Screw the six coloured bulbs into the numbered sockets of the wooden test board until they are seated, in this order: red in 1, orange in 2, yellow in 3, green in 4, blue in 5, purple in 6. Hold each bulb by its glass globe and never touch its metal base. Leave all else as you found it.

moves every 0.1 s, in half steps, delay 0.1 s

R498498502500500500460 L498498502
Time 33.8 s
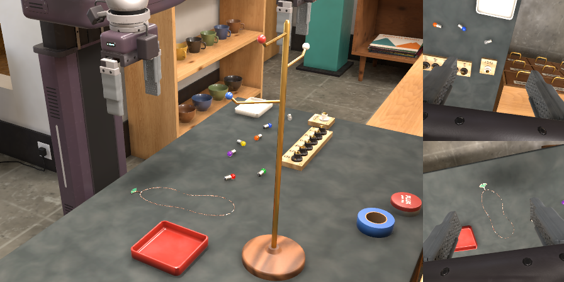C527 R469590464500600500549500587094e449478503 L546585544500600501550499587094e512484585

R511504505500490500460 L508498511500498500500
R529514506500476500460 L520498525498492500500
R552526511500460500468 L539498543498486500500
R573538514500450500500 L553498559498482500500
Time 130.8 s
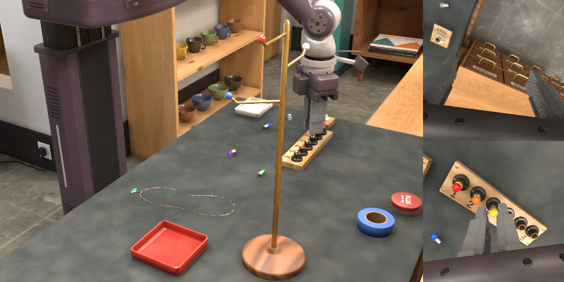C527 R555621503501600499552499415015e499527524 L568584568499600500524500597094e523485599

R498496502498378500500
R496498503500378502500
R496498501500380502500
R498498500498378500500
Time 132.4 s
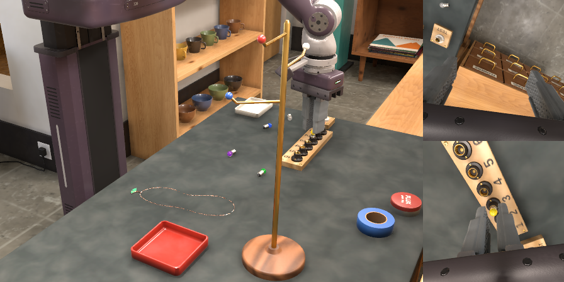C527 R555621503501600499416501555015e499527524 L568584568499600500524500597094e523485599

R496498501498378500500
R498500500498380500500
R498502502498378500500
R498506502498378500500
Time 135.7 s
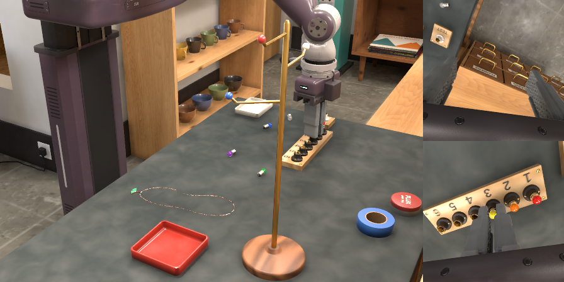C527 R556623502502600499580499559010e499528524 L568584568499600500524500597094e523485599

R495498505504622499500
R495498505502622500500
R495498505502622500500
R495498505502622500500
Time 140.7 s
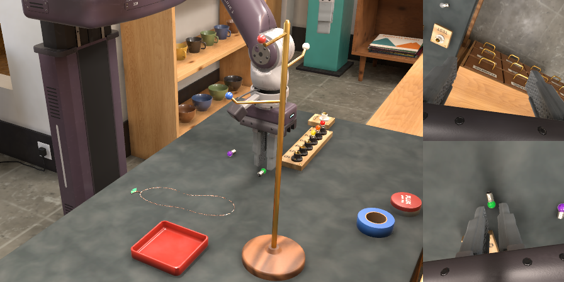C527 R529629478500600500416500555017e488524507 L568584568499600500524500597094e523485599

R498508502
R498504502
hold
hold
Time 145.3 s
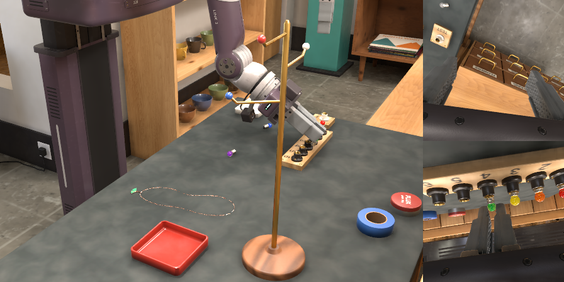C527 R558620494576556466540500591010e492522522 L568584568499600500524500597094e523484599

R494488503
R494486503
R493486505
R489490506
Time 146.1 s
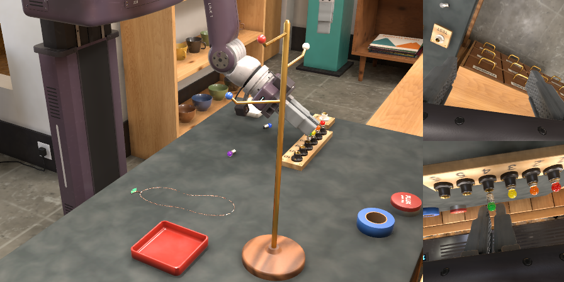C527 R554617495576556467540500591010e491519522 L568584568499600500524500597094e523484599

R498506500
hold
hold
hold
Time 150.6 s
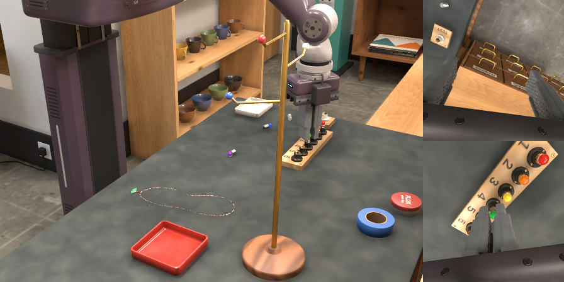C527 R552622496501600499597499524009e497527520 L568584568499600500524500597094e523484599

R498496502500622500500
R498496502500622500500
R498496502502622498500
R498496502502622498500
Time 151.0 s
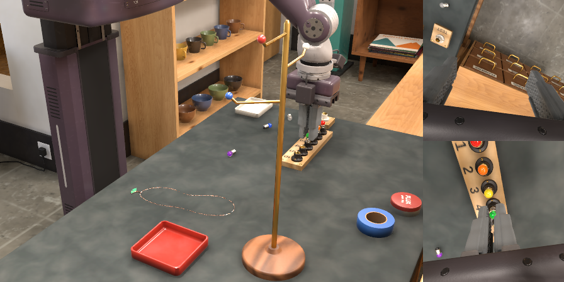C527 R552622496500600499580500439009e497527520 L568584568499600500524500597094e523484599

R498496502500622498500
R500496502500622498500
R500496502500612498506
R500496502500572500500
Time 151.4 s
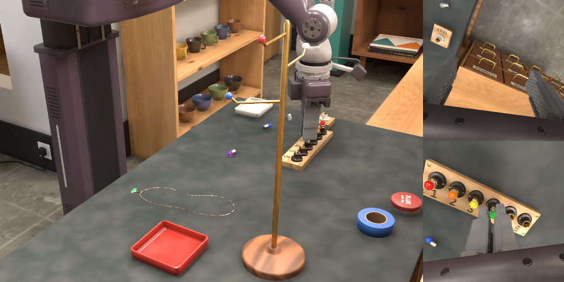C527 R552622497501600499493500400014e497527520 L568584568499600500524500597094e523484599

R498498502500526500500
R496500501500504500500
R496498501500492500500
R496494501500450500500
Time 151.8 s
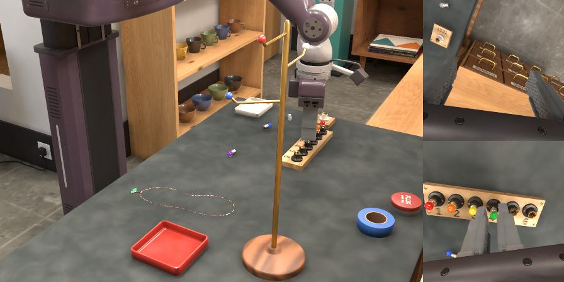C527 R552622497501600499482500402015e497527520 L568584568499600500524500597094e523484599

R498492502500404500500
R498492500500382500500
R498494500500378500500
R496496501500378500500
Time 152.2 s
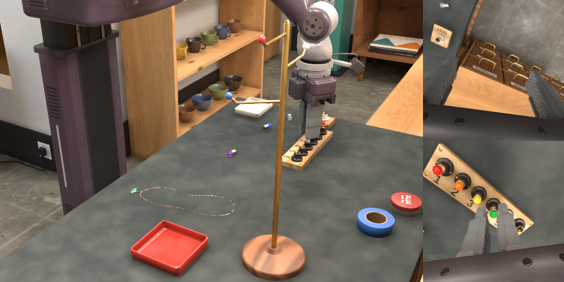C527 R552621497501600500548499412015e497527520 L568584568499600500524500597094e523484599

R498496502498378500500
R498496502498380500500
R498496502500380500500
R496498501500378500500
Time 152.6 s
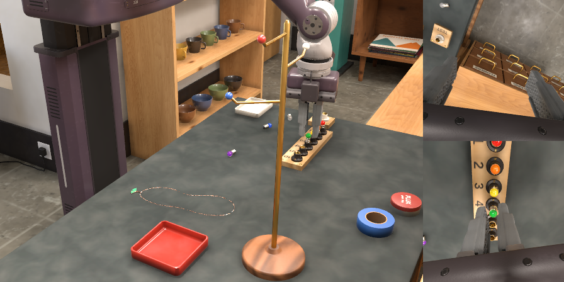C527 R552620497501600500600499494015e497526520 L568584568499600500524500597094e523484599

R496498501500378500500
R498498500498378502500
R498498500498378502500
R498498502500378500500
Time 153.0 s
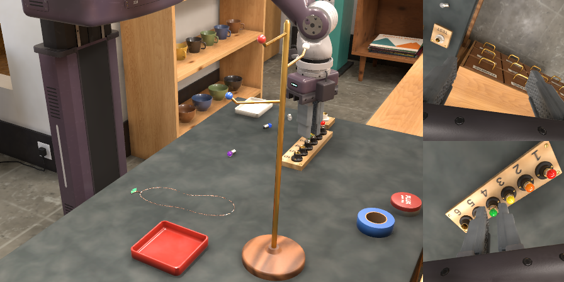C527 R552620497501600499575500566015e497526520 L568584568499600500524500597094e523484599

R496498503500378500500
R496498501498380500500
R498498500498380500500
R498498502498378500500
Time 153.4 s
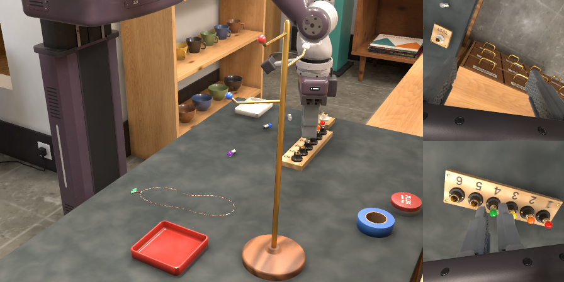C527 R552620497501600500495501600015e497526520 L568584568499600500524500597094e523484599

R498498502500378500500
R498498500500378500500
R498498500498378500500
R496498501498378500500
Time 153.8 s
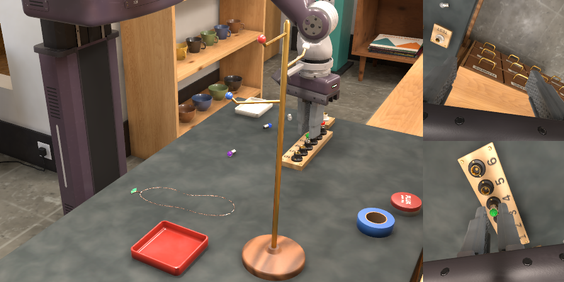C527 R552620497501600500413501549015e497526520 L568584568499600500524500597094e523484599

R498498502498378500500
R498500500498380500500
R498502500500380500500
R498502500500378500500
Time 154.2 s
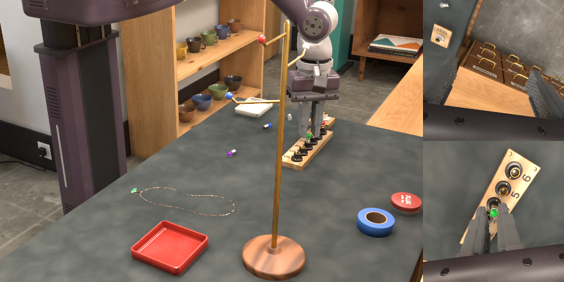C527 R552621497501600499404501473015e497527520 L568584568499600500524500597094e523484599

R498504500500386500500
R498502502498426500500
hold
hold
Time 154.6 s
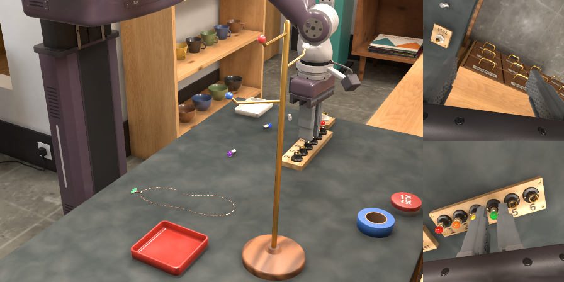C527 R552622497501600499441500420015e497528520 L568584568499600500524500597094e523484599

hold
R496498501500500500497
R496498501500500500496
R498498500500500498497
hold
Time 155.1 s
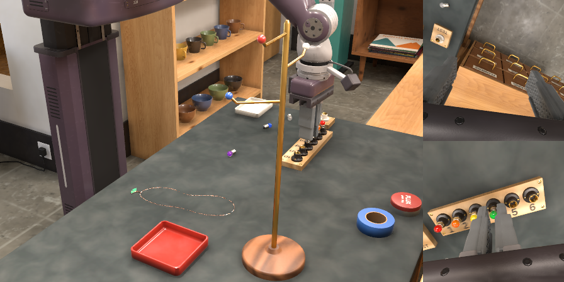C527 R552622497500600499440500420011e497528520 L568584568499600500524500597094e523484599

R498498500500508500500
R498498500502550500500
R498498500502596500500
R498498502500618500500
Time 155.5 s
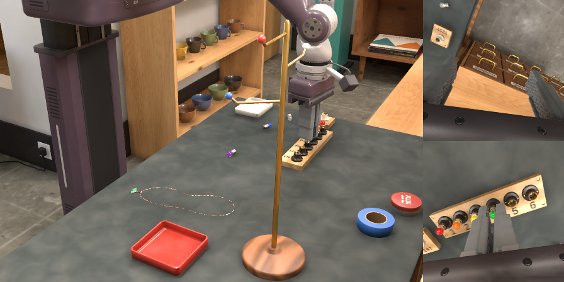C527 R552622497501600500430500429010e497528520 L568584568499600500524500597094e523484599

R498498502500620500500
R498498500500622498500
R498498500500622500500
R498498500500622500500
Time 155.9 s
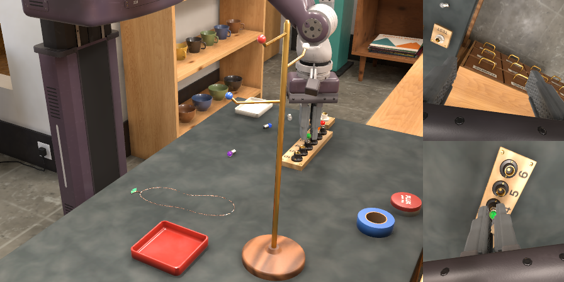C527 R552622497501600499402501521010e497528520 L568584568499600500524500597094e523484599

R498498500502620500500
R498498500502622498500
R498498500500622498500
R498498502500622500500
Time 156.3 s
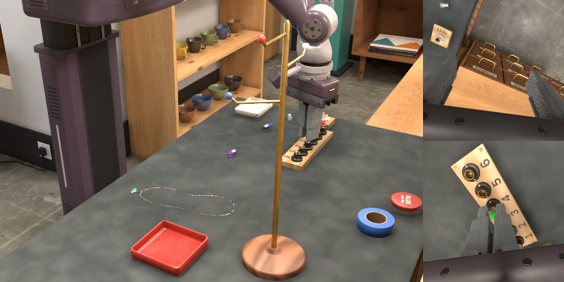C527 R552622497501600500445501584010e497528520 L568584568499600500524500597094e523484599

R498498502502622500500
R498498502502622500500
R498498502502622500500
R498498502500622498500
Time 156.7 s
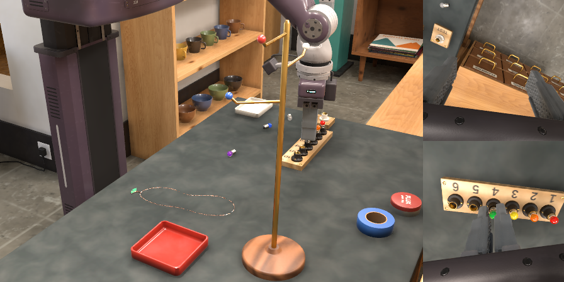C527 R552622497501600500542500591010e497528520 L568584568499600500524500597094e523484599

R498498502500622498500
R498498502502622498500
R498498502502620500500
R498498502502622500500
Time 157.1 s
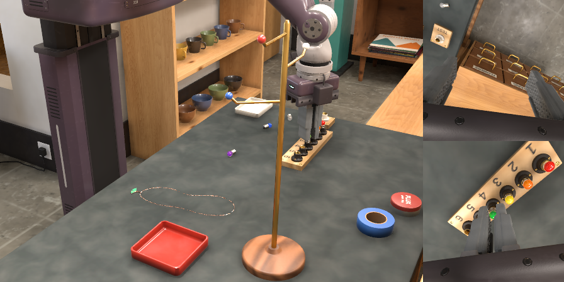C527 R552622497501600499594499535010e497528520 L568584568499600500524500597094e523484599

R498498502502622498500e504496497 Le502504500
R498498502500620498500
R498498502500620498500
R498498502502622498500
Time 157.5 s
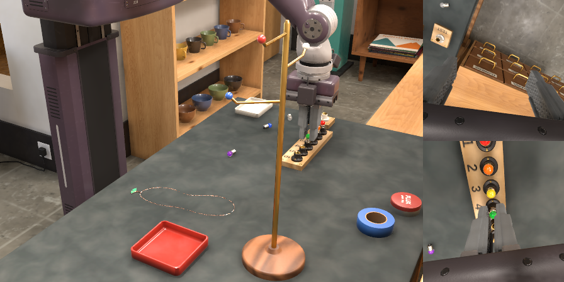C527 R552622497501600499586499449010e497527520 L568584568500600500524500597094e523484599

R498498502502624498500
R498498502502622500500
R498498502500612500505
R498496502500572500500
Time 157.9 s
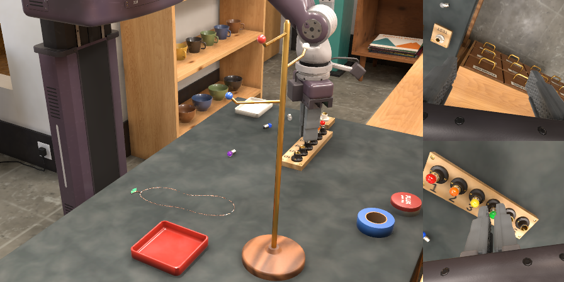C527 R552622497501600500503500400010e497527520 L568584568499600500524500597094e523485599

R498496502500526500500
R498498500
R498498500500492498500
R498494500500450498500
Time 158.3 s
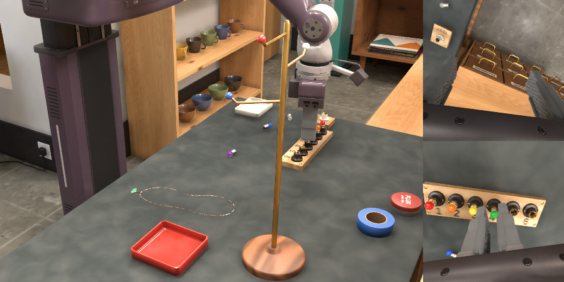C527 R552622497501600500482500402015e497527520 L568584568499600500524500597094e523485599

R498488500500406500500
R496490501498382502500
R496492501498378500500
R496496503500378500500
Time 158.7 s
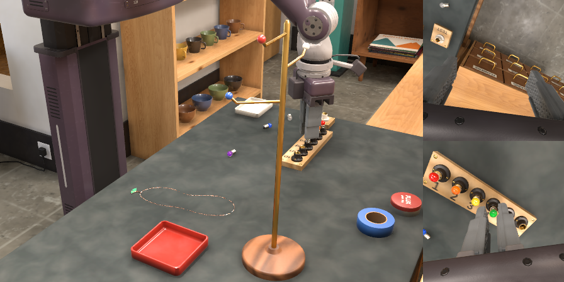C527 R552621497501600500538499407015e497526520 L568584568499600500524500597094e523485599

R498496502500378500500
R498498500500376500500
R498498500498380500500
R496498501498378500500
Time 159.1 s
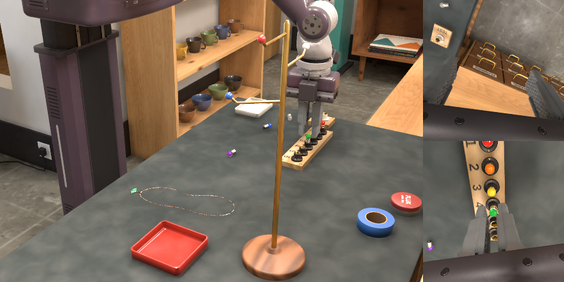C527 R552620497501600500599499483015e497526520 L568584568499600500524500597094e523485599

R496498503498378502500
R498498500500378502500
R498498502500378500500
R498498500500378500500
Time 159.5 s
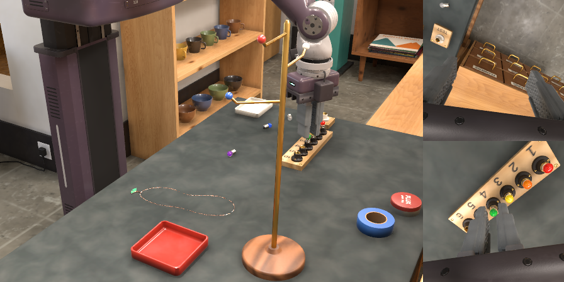C527 R552620497501600500575499567015e497526520 L568584568499600500524500597094e523485599

R498498500498380500500
R498496500498378500500
R496496503498378500500
R496498503498380500500
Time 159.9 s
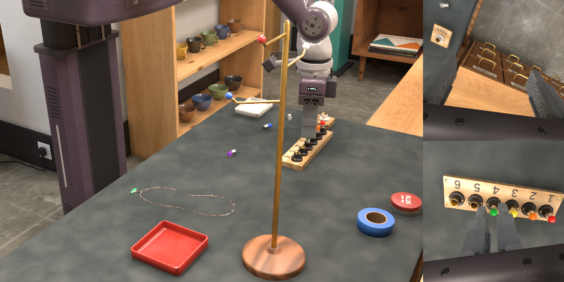C527 R552620497501600500495500600015e497526520 L568584568499600500524500597094e523485599

R498498500500378500500
R498498500500378502500
R498498500498376500500
R498498502498378500500
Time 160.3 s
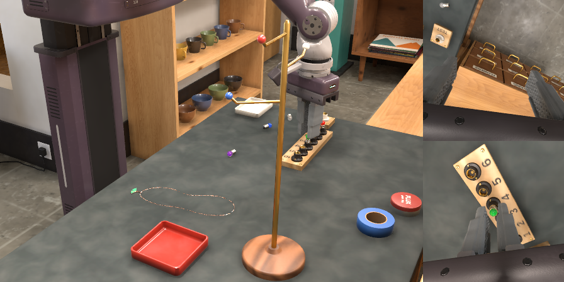C527 R552620497501600500419500559015e497526520 L568584568499600500524500597094e523485599

R496498503498378500500
R498500500500380500500
R498502500500378500500
R498506500500378500500
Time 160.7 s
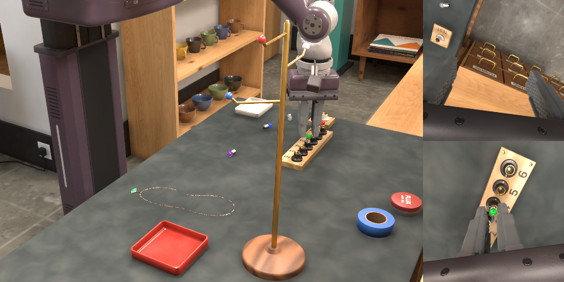C527 R552621497501600500404501473015e497527520 L568584568499600500524500597094e523485599

R496508501500386500500
R496504501500428500500
R498500502500474498500
R498498502500496498500
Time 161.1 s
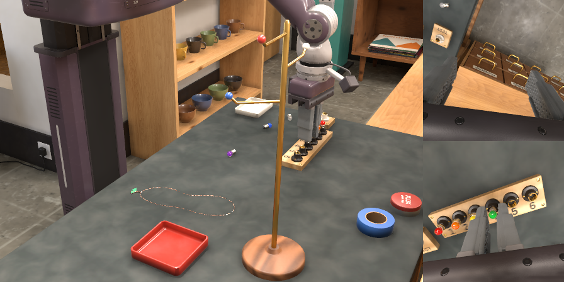C527 R552622496500600500439500421015e497528520 L568584568499600500524500597094e523485599

hold
hold
hold
R498498500500500500497
R498498500500500500496
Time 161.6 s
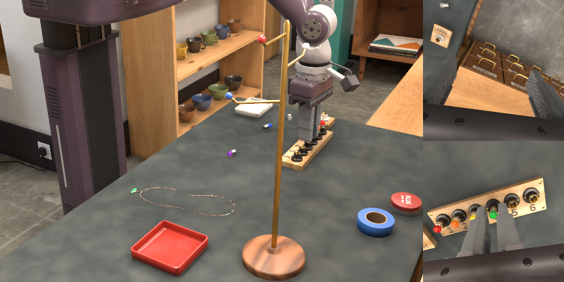C527 R552622497501600500440501420012e497528520 L568584568499600500524500597094e523485599

R498498500500500500497
hold
hold
hold
R498498500500528500500
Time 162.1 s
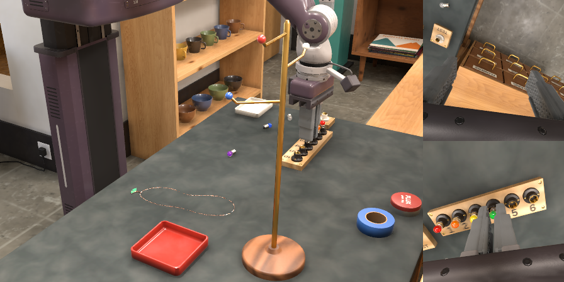C527 R552622497501600500440501420010e497528520 L568584568499600500524500597094e523485599

R498498500500574500500
R498498500500608500500
R498498500500622500500
R498498500500622498500
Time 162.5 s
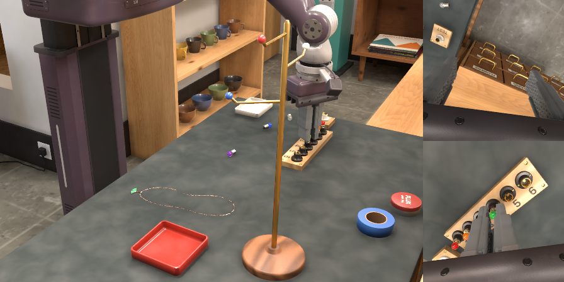C527 R552622497501600500403501476010e497528520 L568584568499600500524500597094e523485599

R498498500500622498500
R498498500500622500500
R496498501502622500500
R496498501500622500500
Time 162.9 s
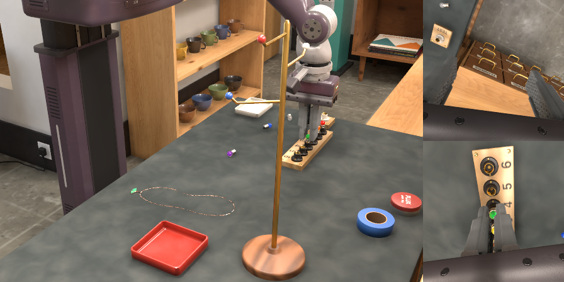C527 R552622497501600500414501551010e497528520 L568584568499600500524500597094e523485599

R496498501500622500500
R496498501502622500500
R496498501502622500500
R496498501500624500500
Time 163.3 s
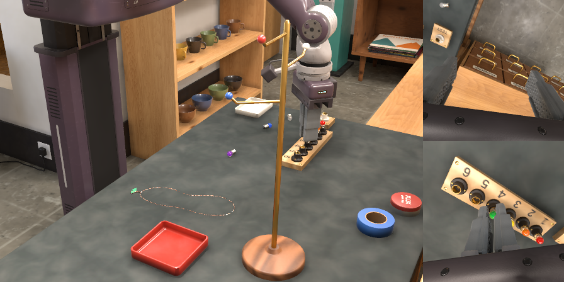C527 R552622497501600500497500600010e497528520 L568584568499600500524500597094e523485599

R498498500500622500500
R498498500502622498500
R498498500502622498500
R498498500500622500500
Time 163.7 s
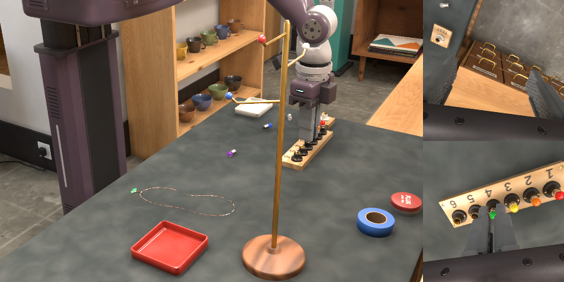C527 R552622497501600500569499572010e497528520 L568584568499600500524500597094e523484599

R498498500500622500500
R498496500500622498500
R496496501502622498500
R498496500502622498500
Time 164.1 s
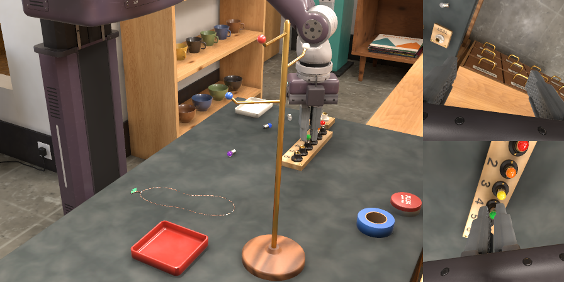C527 R552622497501600499600499491010e497528520 L568584568499600500524500597094e523485599

R498496500500624500500
R498496500500622500500
R496496501500620498500
R496496501500622498500
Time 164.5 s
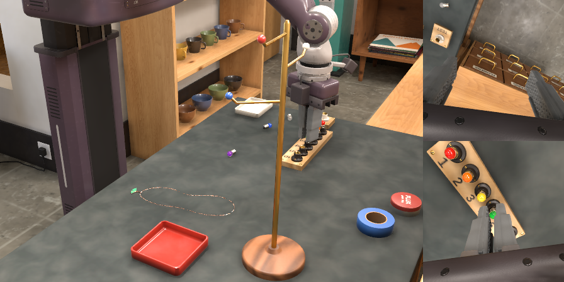C527 R552622497501600500555500417010e497529520 L568584568499600500524500597094e523484599

R498496500500622500500
R498496500500594500505
R498496500500548498500
R496498503
